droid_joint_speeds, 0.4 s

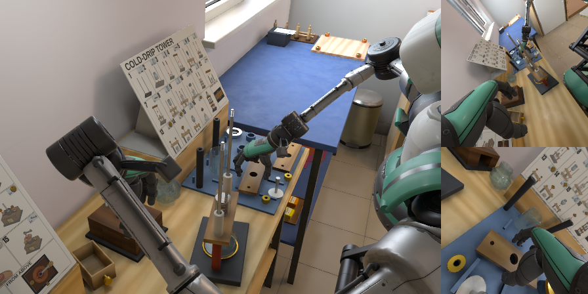R joints 94 70 -121 120 32 -46 70, 455 -255 817, 0 -7 -100, 99 13 -1, 68, tips 15 5 124, 24 88 126, 6 88 125, -10 41 66, -21 39 60. L joints 72 60 -39 87 106 -97 -50, 490 298 1100, 0 0 -100, -21 98 0, 66, tips 15 -6 124, 24 -86 125, 6 -87 126, -10 -40 66, -21 -39 60. Torso joints 270. Base. Camera 186 704 1565, 31 -78 -55, -92 -40 4

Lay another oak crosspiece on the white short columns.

[-0.04, -0.02, 0.00, -0.03, -0.05, 0.02, 0.04, 0.29, 0.000, 0.000, 0.000, 0.000, 0.000, 0.000, 0.000, 0.000, 0.000, 0.000, 0.000, 0.000, 0.000, 0.000, 0.000, 0.00, 0.00, 0.00, 0.00, 0.00, 0.00, 0.00, 0.32, 0.000, 0.000, 0.000, 0.000, 0.000, 0.000, 0.000, 0.000, 0.000, 0.000, 0.000, 0.000, 0.000, 0.000, 0.000, 0.000, 0.000, 0.000, 0.000]
